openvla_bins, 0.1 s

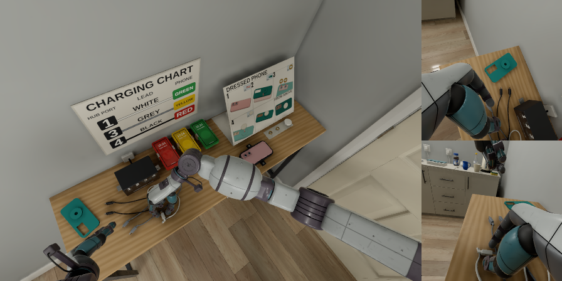R -190 283 866, -8 81 58, -94 13 -33, 8, tips 22 38 153, 23 79 155, 9 54 93. L -323 275 676, 25 -37 90, 76 -50 -41, 12, tips 21 -36 153, 23 -81 155, 9 -54 93. Base. Camera 926, 9 -50 -86

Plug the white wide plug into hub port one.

129 127 127 128 128 128 19 128 128 128 128 128 128 128 128 128 128 128 128 128 128 128 25 128 128 128 128 128 128 128 128 128 128 128 128
